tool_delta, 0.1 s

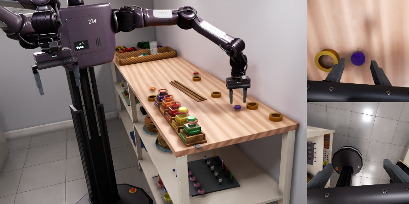R -338 279 929, 0 100 0, -87 0 -50, 110. L 376 586 1411, -1 100 0, -100 -1 5, 55. Base. Camera 639, -4 36 93, 100 10 0

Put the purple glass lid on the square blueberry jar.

R500499500500500500500 L499500504500500500500 B500500500
